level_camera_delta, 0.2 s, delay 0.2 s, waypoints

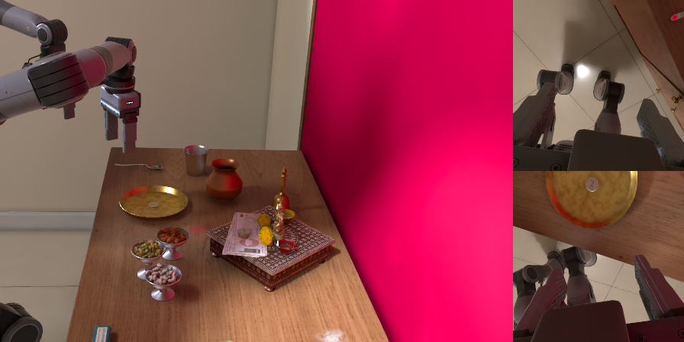R -277 562 1326, -1 100 -1, 62 0 -79, 77. L -501 594 1593, 0 100 0, 79 0 -62, 94. Camera 756, 3 42 91, 100 -7 0

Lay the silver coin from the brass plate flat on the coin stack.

R545560530501532499477 L500500500
